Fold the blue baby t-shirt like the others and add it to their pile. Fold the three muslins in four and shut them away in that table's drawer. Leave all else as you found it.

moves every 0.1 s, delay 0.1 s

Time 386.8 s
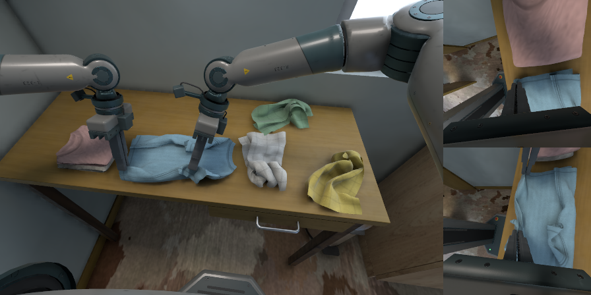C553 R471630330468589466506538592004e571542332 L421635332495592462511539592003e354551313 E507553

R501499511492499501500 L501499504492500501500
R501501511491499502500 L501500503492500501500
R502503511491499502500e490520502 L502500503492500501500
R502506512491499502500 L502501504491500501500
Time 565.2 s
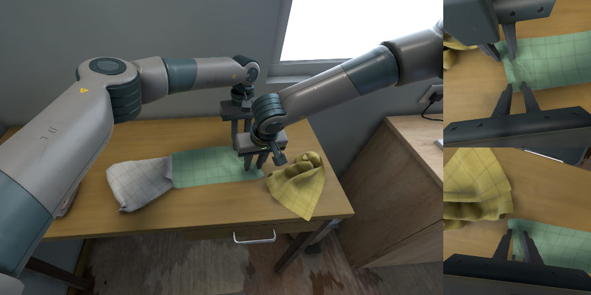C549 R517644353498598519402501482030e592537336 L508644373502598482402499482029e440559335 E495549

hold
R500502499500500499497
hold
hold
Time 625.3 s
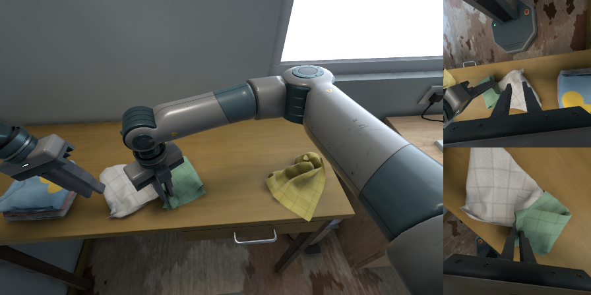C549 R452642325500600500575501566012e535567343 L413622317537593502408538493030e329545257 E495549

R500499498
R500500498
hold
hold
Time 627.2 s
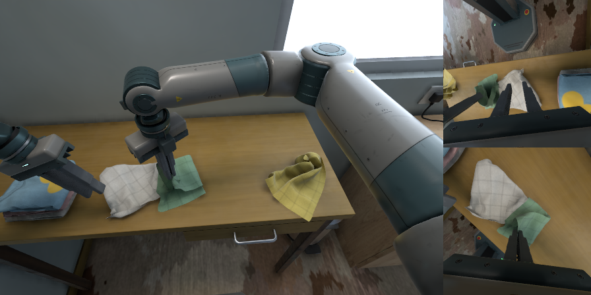C549 R457625334500600500572501569003e541557345 L413622317537593502408538493030e329545257 E495549

R514475519500494500500
R515474519501494500500
R514473518501494500500
R514473517502493500500
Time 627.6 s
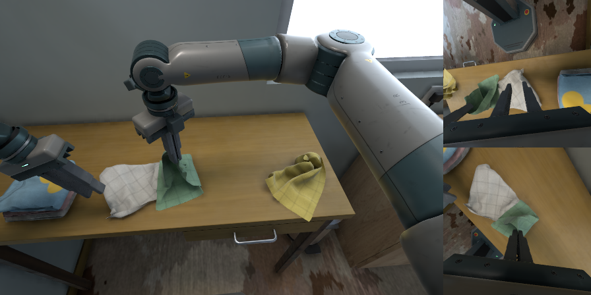C549 R461616341499600500567501574003e546551345 L413622317537593502408538493030e329545256 E495549

R514472516503492500500
R513471514504492500500
R513471513505492500500
R513473512504492500500
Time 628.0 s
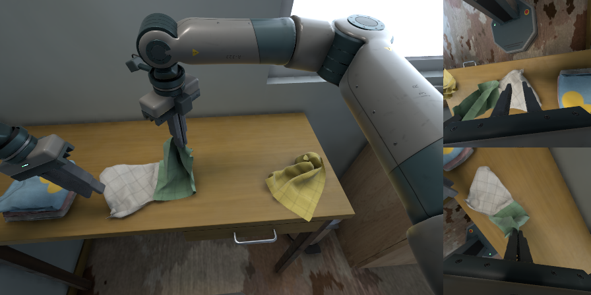C549 R465607346499600503560498580003e551545345 L413622317537593502408538493030e329545256 E495549

R512475510504492500500
R510479508503494500500
R507483506503495500500
R505489503
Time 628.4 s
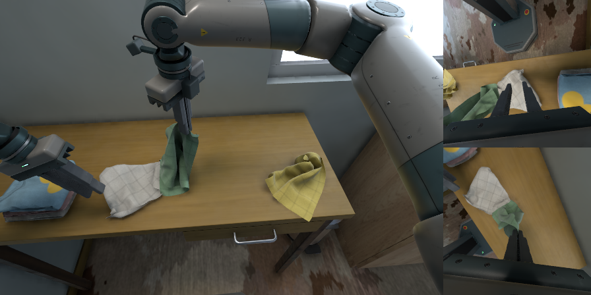C549 R469599350499600507553494585003e554540344 L413622317537593502408538493030e329545256 E495549

hold
hold
hold
hold
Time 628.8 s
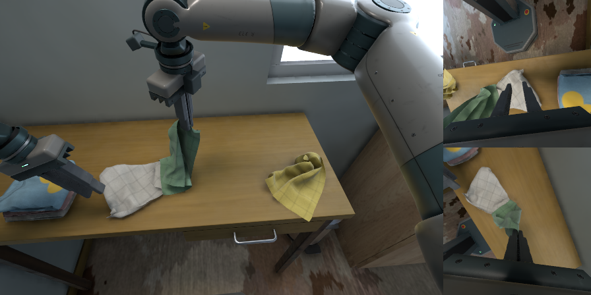C549 R470597351499600509551493586003e555538344 L413622317537593502408538493030e329545256 E495549

hold
hold
hold
hold
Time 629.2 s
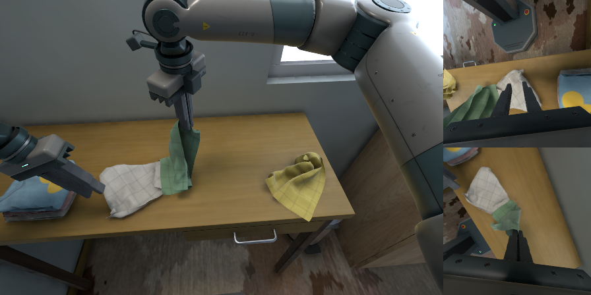C549 R470597351499600509551493586003e555538344 L413622317537593502408538493030e329545256 E495549

hold
hold
hold
hold
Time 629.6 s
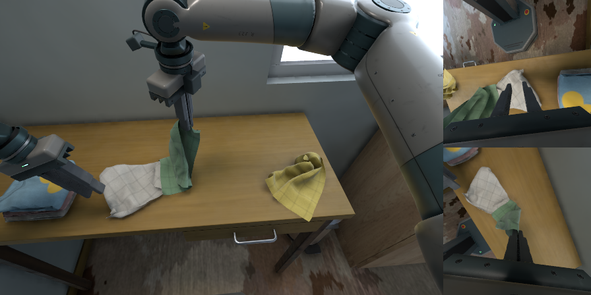C549 R470597351499600509551493586003e555538344 L413622317537593502408538493030e329545256 E495549

hold
hold
hold
hold
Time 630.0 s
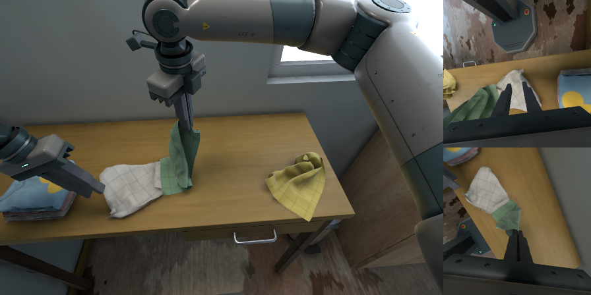C549 R470597351499600509551493586003e555538344 L413622317537593502408538493030e329545256 E495549

hold
R502493502501499500500
R503486504502497500500
R506477507503495499500
R508472509504493499500
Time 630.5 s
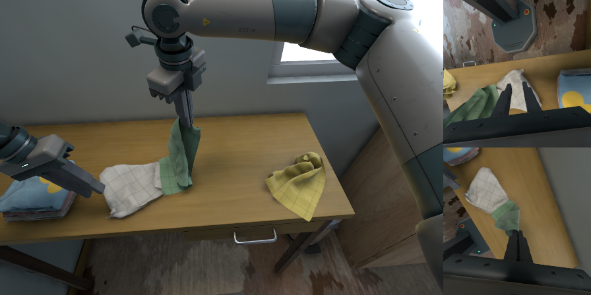C549 R470595352499600510549492587003e556537344 L413622317537593502408538493030e329545256 E495549

R509468512505492499500
R510468513505491499500
R512470515505490499500
R513473516505490499500
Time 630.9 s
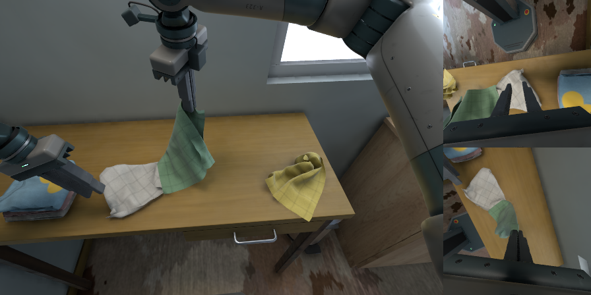C549 R473584356499599515541487590003e557531343 L413622317537593502408538493030e329545256 E495549

R513477516506491499500
R514480516506491499500
R515483517507491498500
R516485518508491498500
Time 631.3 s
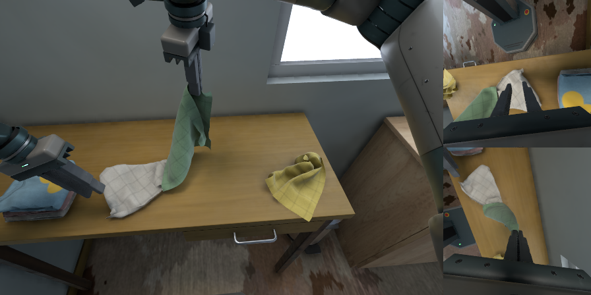C549 R477577362498598521530480593003e561526342 L413622317537593502408538493030e329545256 E495549

R517486518508491498500
R518488519508492498500
R519490519508492498500
R519493519508492498500
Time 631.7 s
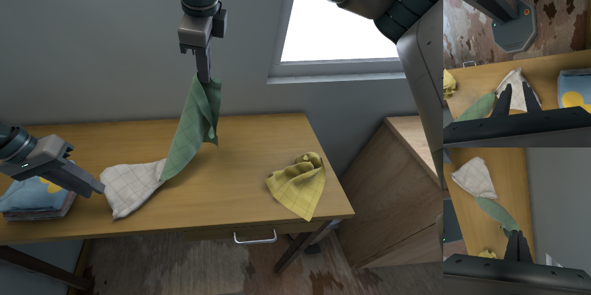C549 R482573369498595530520471594002e567524340 L413622317537593502408538493030e329545256 E495549

R517495516506493499500
R513496512505495499500
R509498507503497499500
R504498503502499499495
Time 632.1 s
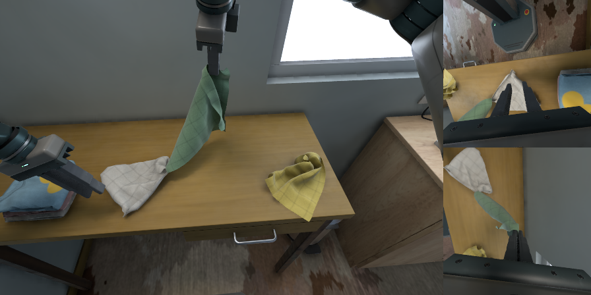C549 R487571374497593536512464593002e572524339 L413622317537593502408538493030e328545256 E495549

R502499500
hold
hold
hold
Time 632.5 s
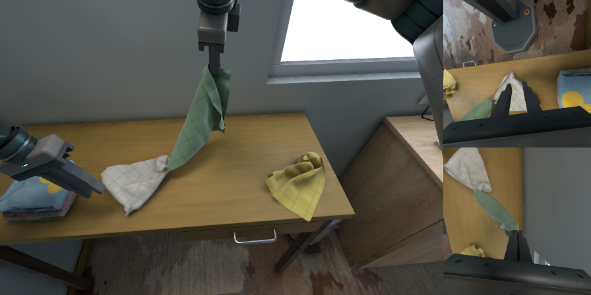C549 R488571375497593537511463592002e573524339 L413622317537593502408538493030e329545256 E495549

hold
hold
hold
hold
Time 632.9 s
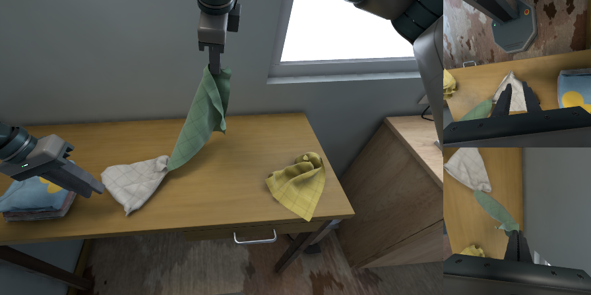C549 R488571375497593537511463592002e573524339 L413622317537593502408538493030e329545256 E495549

hold
hold
hold
hold
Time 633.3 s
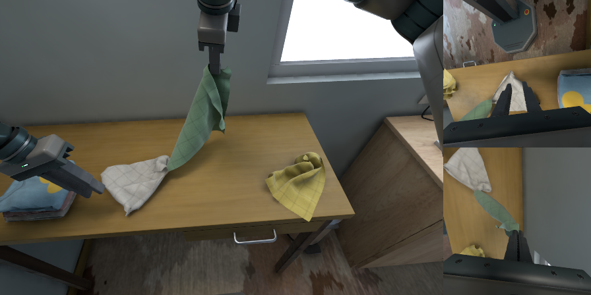C549 R488571375497593537511463592002e573524339 L413622317537593502408538493030e329545256 E495549

hold
hold
hold
hold
hold
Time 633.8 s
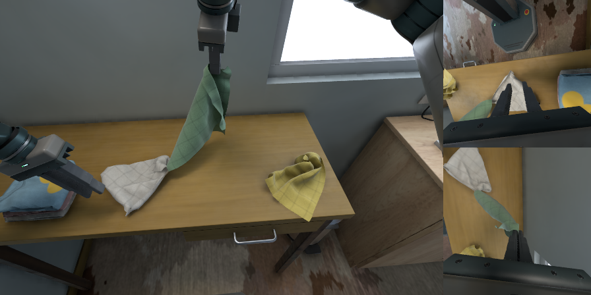C549 R488571375497593537511463592002e573524339 L413622317537593502408538493030e329545256 E495549

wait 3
R505502502500499500500
R508505505500498499500
R513510509500498499500
R516514511500498498500
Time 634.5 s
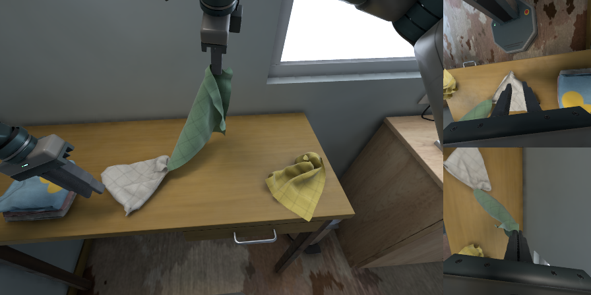C549 R489572376497593537510463592002e574525339 L413622317537593502408538493030e329545256 E495549

R519518514500497497500
R521521515501497496500
R522524516501497496500e512512500
R522526516501497496500
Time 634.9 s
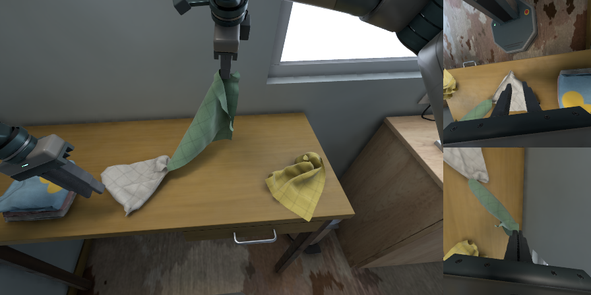C549 R495579381500593537505463593002e578528339 L413622317537593502408538493030e329545256 E495549

R520529515500496496500
R519530514500497496500
R518531513499497496500
R517532513499498496500
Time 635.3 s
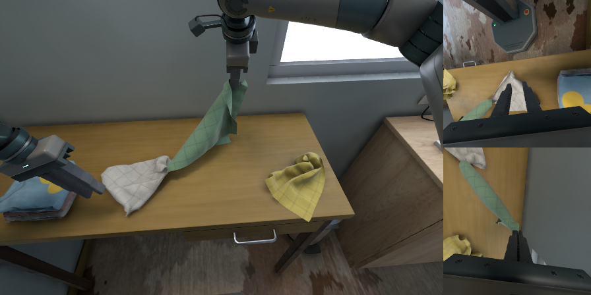C549 R502590387503593537500463593002e582534339 L413622317537593502408538493030e328545256 E495549

R516533512499498496500
R515535511499498496500
R514535511500498496500
R514537510499497496500
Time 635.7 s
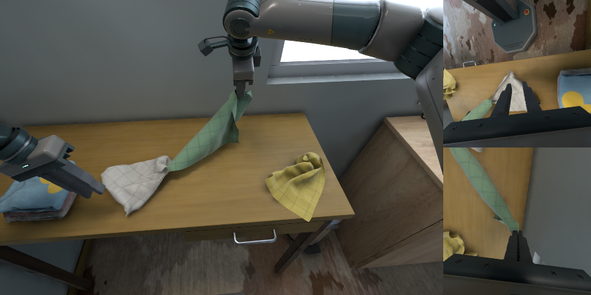C549 R507601391506593536496465593002e583540339 L413622317537593502408538493030e328545256 E495549

R513536509499498496500
R512537508499498496500
R511536507499497496500
R510536506499497497500
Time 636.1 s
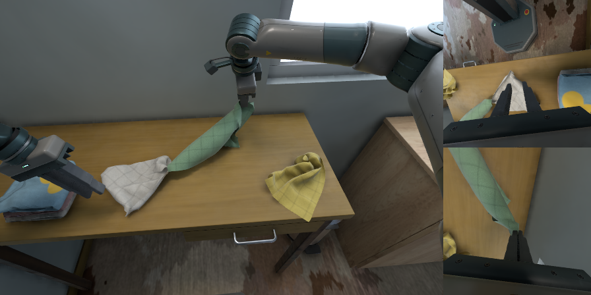C549 R511614394510593535492466594002e583546340 L413622317537593502408537493030e328545256 E495549

R510536506499497497500
R509537505499497497500
R509537505499497497500
R508536504499497498500
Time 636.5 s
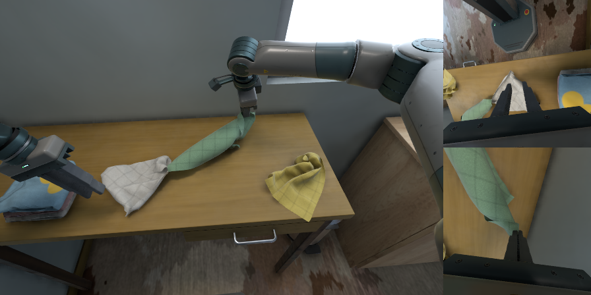C549 R514627397513593533487468594002e583553340 L413622317537593502408538493030e328545256 E495549

R507532503499497498500
R506529502499497498500
R504523501
R504518501499499499500
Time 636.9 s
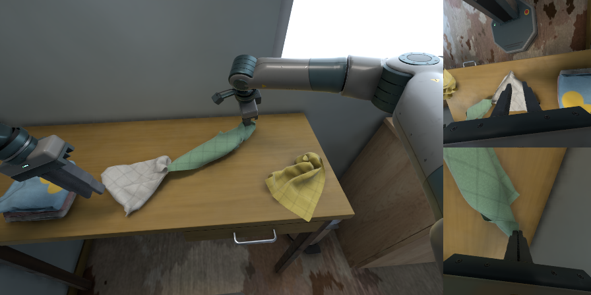C549 R516638398514594532483470594002e582559340 L413622317537593502408538493030e328545256 E495549

R502511501
hold
R501501499
hold
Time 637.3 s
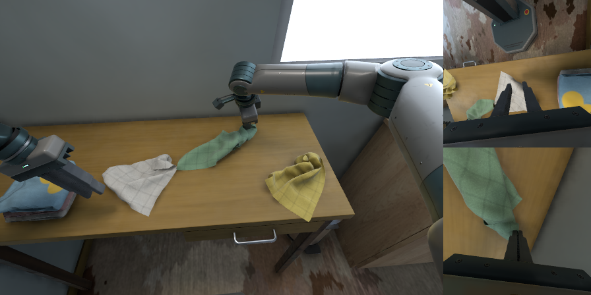C549 R516642399514594532482471594002e582562340 L413622317537593502408538493030e328545256 E495549

hold
hold
R501499499500500500511
hold
R501498499
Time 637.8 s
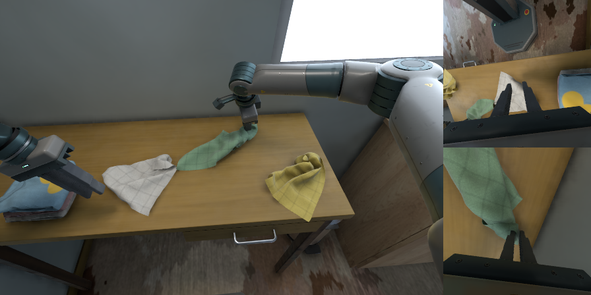C549 R516642399514594531482471594013e582562340 L413622317537593502408538493030e328545256 E495549

hold
hold
hold
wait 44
R501499499500500500507
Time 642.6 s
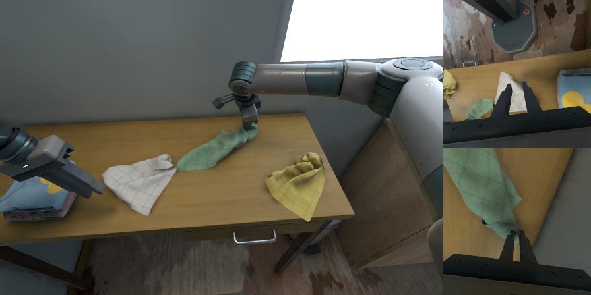C549 R516642399514594531482471594013e582562340 L413622317537593502408538493030e328545256 E495549

hold
R500498499500500500506
hold
R501496499
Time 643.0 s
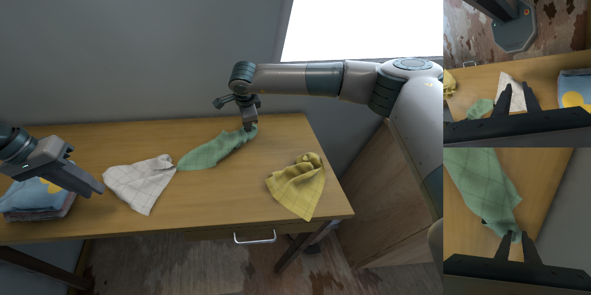C549 R516642399514594531482471594026e582562340 L413622317537593502408538493030e328545256 E495549

R501487497e499492501
R501477495e503485500
R500467491501499502500
R499462486501497504500
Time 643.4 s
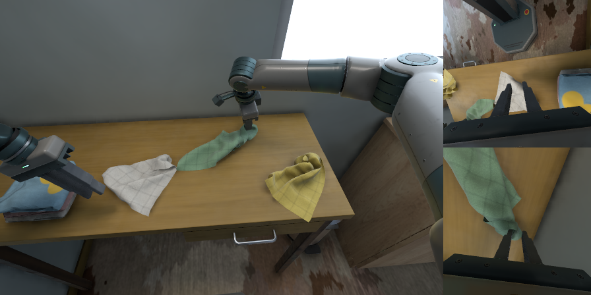C549 R516637398514594532482471594026e582559340 L413623317537593502408538493030e328545256 E495549

R498461480500496507500
R496462474500494510503
R494465468500494512500
R492468464500493512500
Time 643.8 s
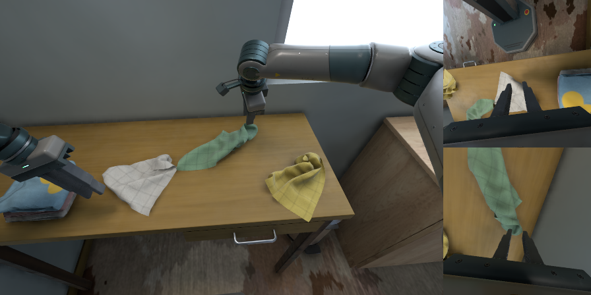C549 R515625391504594533480468593029e589553338 L413623317538593502408538493030e328545256 E495549

R491474463500494511500
R492480466500495509500
R494488477500497506500
hold
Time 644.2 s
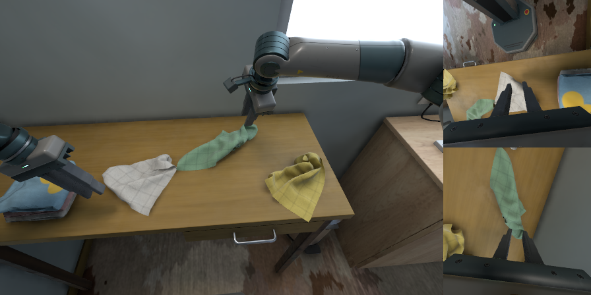C549 R512616379491594534478465591029e599551334 L413623317538593502408538493030e328545256 E495549

hold
hold
R501499499
hold
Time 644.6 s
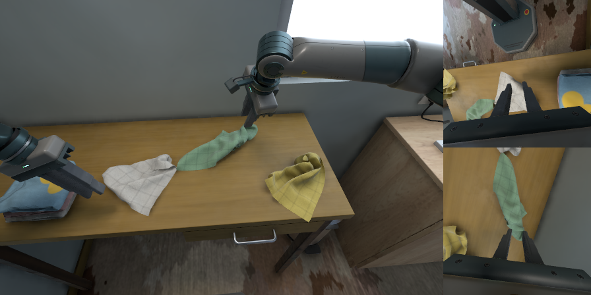C549 R511616378489594533478465591029e601551333 L413623317537593502408538493030e328545256 E495549

R501498493499499502500 L500500503500501502500
R499496483498499506500 L497503511500504505500
R497494472496498510503 L494506521501508508503
R496493462494498513500e527505485 L492509529501511511500
R495492455493497515500 L490510534502512514503
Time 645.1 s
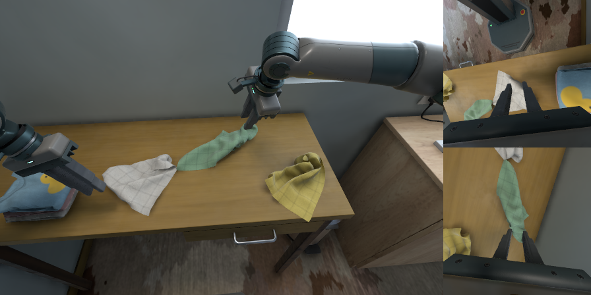C549 R511615373483594531478466591032e604552331 L412624321533594501406533497031e330544261 E495549

R495491452492497516500 L489511536502513515500
R495491450492496516503 L488511537502513515500
R495490451492496517500 L488511537502514515500
R495491453492497516500 L489510535502513515500e525491542
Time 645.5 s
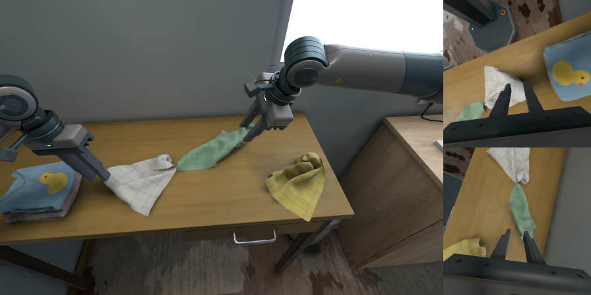C549 R508612358466591523481470593035e614554324 L408628333518598499402518512034e336541276 E495549

R495492459493497514500 L491508531502511513500
R496494469494498510500 L493505523502508510503
hold
R498498492 L498501504
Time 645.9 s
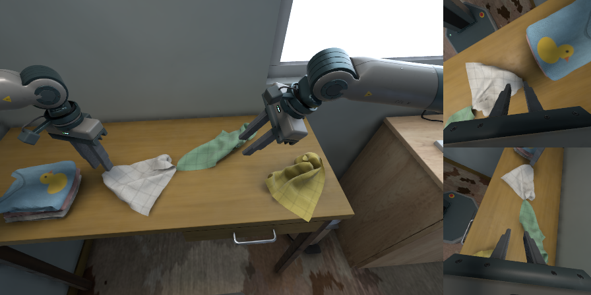C549 R506609344451586514483474595035e622558317 L404631344502600499403503525037e343539288 E495549

hold
R500499498
hold
hold
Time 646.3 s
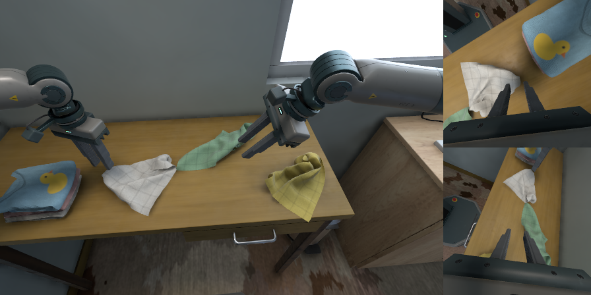C549 R506609342449585513483475595035e623559317 L404632345500600499404501527037e344539289 E495549

hold
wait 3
L500499499
R499500499 L499499499
hold
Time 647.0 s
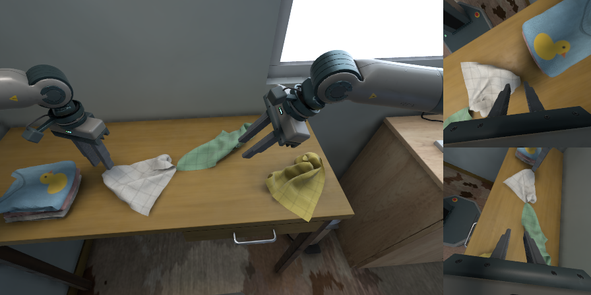C549 R506609342449585513483475595035e623559317 L404632345500600499404501527037e344539289 E495549

hold
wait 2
L503502497
L505506496
L508511494
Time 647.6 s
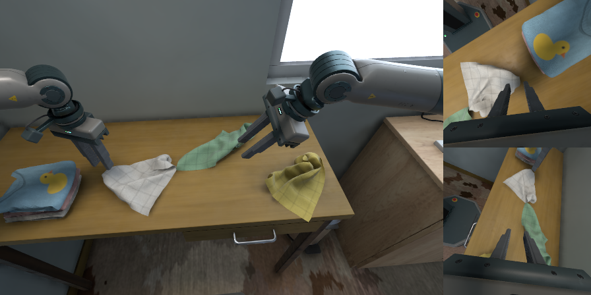C549 R506609342449585513483475595035e623559317 L403632345500600499404501527037e344539289 E495549

L508515494
L507517494
L505518495
L503518496
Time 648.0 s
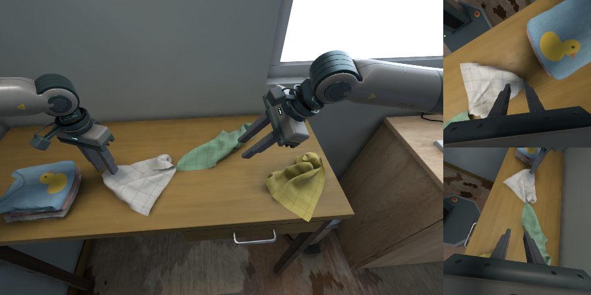C549 R506609342449585513483475595035e623559317 L406637343500600499404500527037e345541291 E495549

L502518497
L501516498
L501514499
L501509499
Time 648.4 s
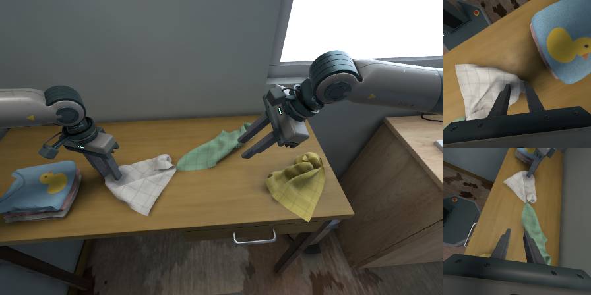C549 R506609342449585513483475595035e623559317 L407643343500600499404500527037e346545292 E495549

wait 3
R500499499
L500501499500500500494
L501500498
L501500498500500500490
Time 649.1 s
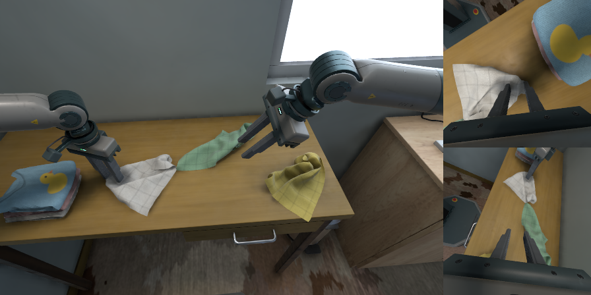C549 R506609342449585513483475595035e623559317 L407645343501600499404501527037e346546292 E495549

L502500498e503497504
L502500498500500501490
L502500498500500501493
L503500498500500500490
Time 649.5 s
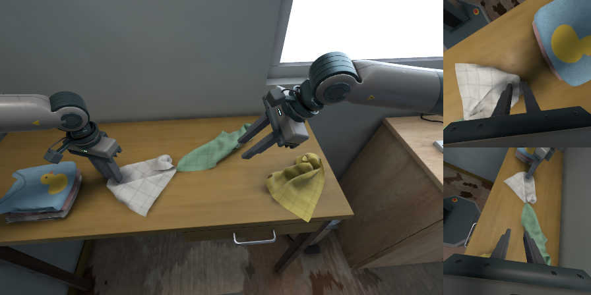C549 R506610342449585513483475595035e623559317 L407646343500600499404501527021e346546293 E495549

hold
L503500499500500500492
L503500499
L503501498500500500494
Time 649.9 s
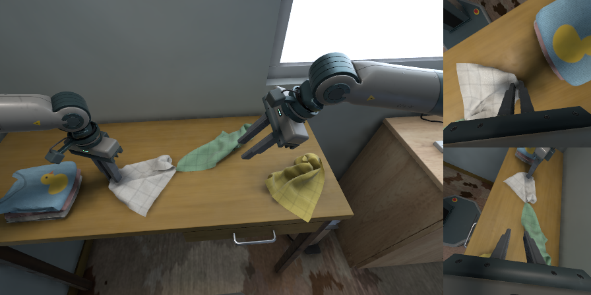C549 R506610342449585513483475595035e623559317 L408646342500600500404500527012e346546293 E495549

L503501498500500500494
L503501498500500500495
L503501498500500500495
hold
